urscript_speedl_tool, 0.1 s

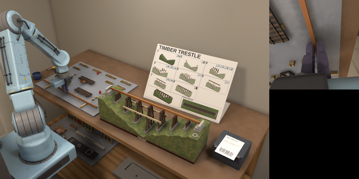R -396 818 1239, -1 100 1, -63 0 -78, 5. Base. Camera 851, -1 55 83, 100 2 0

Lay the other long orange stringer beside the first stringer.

speedl(in_tool([0.006, -0.008, -0.120, 0.00, 0.00, 0.00]), a=5)
rq_move(255)
set_base([0.000, 0.000, 0.00])
